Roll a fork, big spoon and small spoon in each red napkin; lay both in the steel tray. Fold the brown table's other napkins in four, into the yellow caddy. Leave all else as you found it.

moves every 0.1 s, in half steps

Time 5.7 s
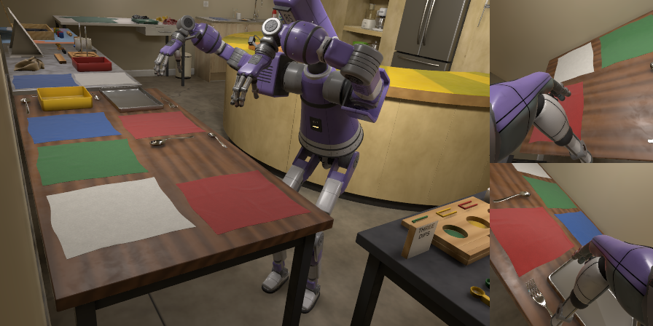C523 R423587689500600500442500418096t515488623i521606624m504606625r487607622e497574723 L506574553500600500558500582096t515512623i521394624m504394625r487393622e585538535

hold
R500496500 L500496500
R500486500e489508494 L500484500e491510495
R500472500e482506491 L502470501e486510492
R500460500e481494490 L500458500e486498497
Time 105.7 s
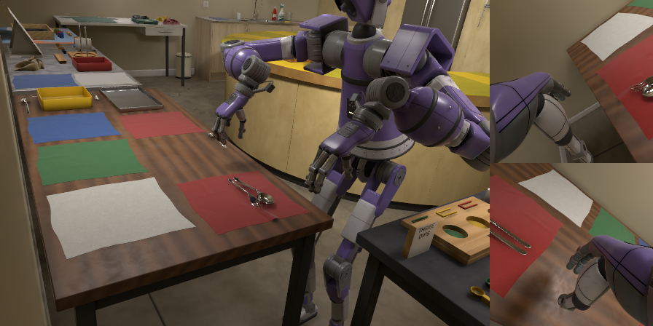C523 R497603547511599506415512449046t515516624i523577626m506577625r490540567e493552631 L555588451500600500585500552096t515512623i521394624m504394625r487393622e646567468

R470504590499500502500
R471508591501500503500
R471506589
R472508585499500502500
R471510587498500504500
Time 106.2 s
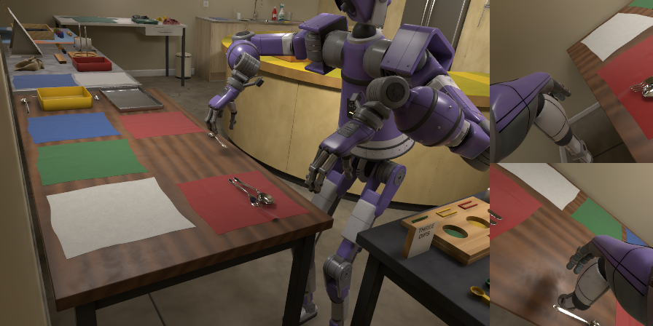C523 R488605571508600505415510448046t515516624i523577626m506577625r490540567e503546658 L555588451500600500585500552096t515512623i521394624m504394625r487393622e646567468

R471510584
R470512581499500502500
R471516580499500502500
R472524573
R471534566
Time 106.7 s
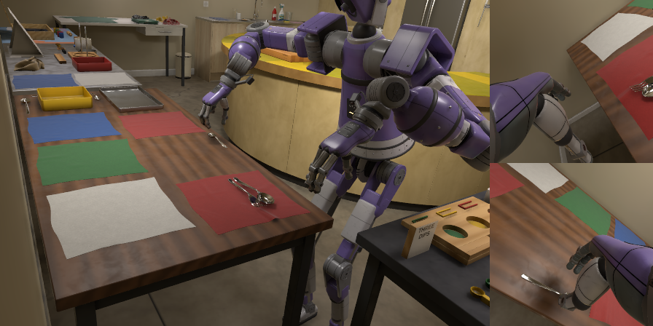C523 R481609593506600504415507448046t515516624i523577626m506577625r490540567e517538674 L555588451500600500585500552096t515512623i521394624m504394625r487393622e646567468

R477534551
R485528533
R494516515
R498504504
hold
hold
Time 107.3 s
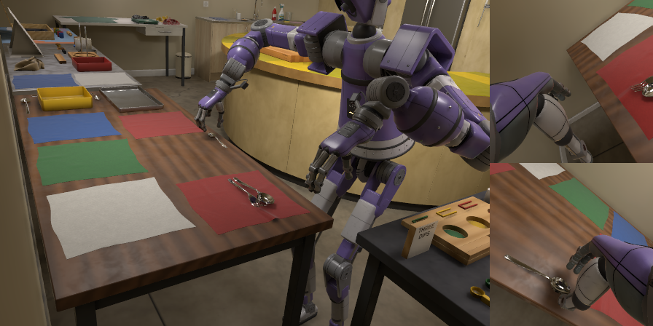C523 R477615601506600504415508448046t515516624i523577626m506577625r490540567e521537677 L555588451500600500585500552096t515512623i521394624m504394625r487393622e646567468

R502510496
R503522495
R501526498
R498522499
R500518500
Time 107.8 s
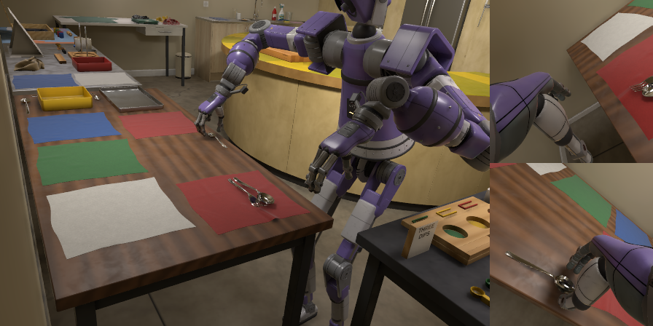C523 R477620600506600504415508448046t515516624i523577626m506577625r490540567e519538676 L555588451500600500585500552096t515512623i521394624m504394625r487393622e646567468

R500514500
R500510500
hold
R500502500
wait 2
Rt500505500i500495500m500495500
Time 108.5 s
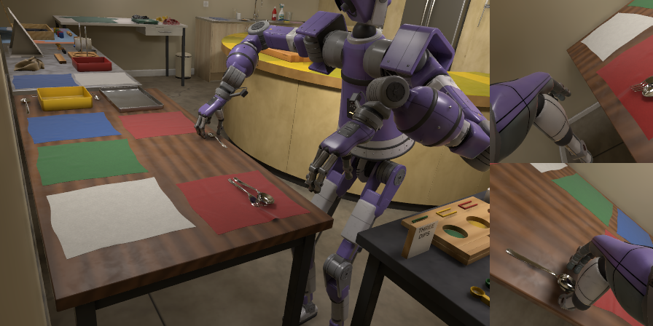C523 R477622600506600504415507448046t515516624i523577626m506577625r490540567e518539675 L555588451500600500585500552096t515512623i521394624m504394625r487393622e646567468

hold
Ri500494500m500495500
Rt500504500i500494500m500495500
Ri500494500m500495500
Rt500503500i500494500m500495500
